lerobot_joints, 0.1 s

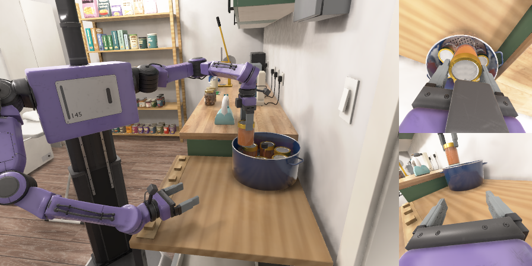R joints 37 12 102 67 -8 -41 66, 435 182 89, 3 100 0, 100 -3 -1, 92. L joints 67 100 112 105 -52 -107 -82, 389 531 250, 0 -1 -100, -85 53 0, 71. Torso joints 814. Base. Camera 1022 -178 586, -75 55 -36, 60 80 -5
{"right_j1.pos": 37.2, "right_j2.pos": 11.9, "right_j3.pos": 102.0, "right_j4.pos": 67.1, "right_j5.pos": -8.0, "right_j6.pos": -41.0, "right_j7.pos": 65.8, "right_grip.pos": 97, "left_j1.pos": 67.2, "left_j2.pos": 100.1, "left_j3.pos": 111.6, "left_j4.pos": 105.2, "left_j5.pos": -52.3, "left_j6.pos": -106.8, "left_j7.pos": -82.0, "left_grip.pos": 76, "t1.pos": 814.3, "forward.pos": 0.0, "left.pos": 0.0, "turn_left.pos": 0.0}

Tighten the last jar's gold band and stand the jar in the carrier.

{"right_j1.pos": 37.2, "right_j2.pos": 12.0, "right_j3.pos": 102.1, "right_j4.pos": 67.3, "right_j5.pos": -8.0, "right_j6.pos": -41.1, "right_j7.pos": 65.7, "right_grip.pos": 97, "left_j1.pos": 67.0, "left_j2.pos": 100.1, "left_j3.pos": 110.7, "left_j4.pos": 105.5, "left_j5.pos": -53.2, "left_j6.pos": -105.3, "left_j7.pos": -82.7, "left_grip.pos": 65, "t1.pos": 814.4, "forward.pos": 0.0, "left.pos": 0.0, "turn_left.pos": 0.0}
